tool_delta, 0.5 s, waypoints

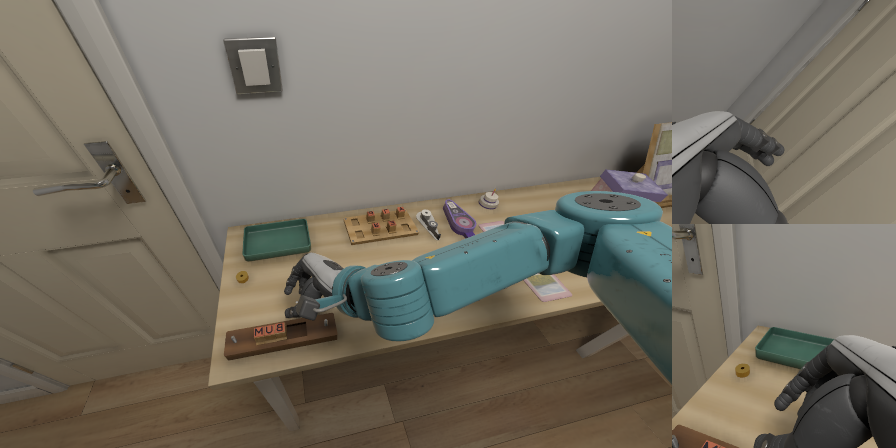R -77 408 232, -59 80 -10, -16 0 99, 15, tips 15 26 124, 15 68 125, 7 43 73. L -474 -41 121, -13 10 99, 99 -10 14, 96, tips 15 12 123, 21 -106 124, 4 -106 125. Base. Head -11 44. Camera 503, 0 70 71, 100 0 0

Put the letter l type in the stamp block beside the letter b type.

R396636403501460497501t500500500i500500500m500500500 L500501500 B500500500 E500500
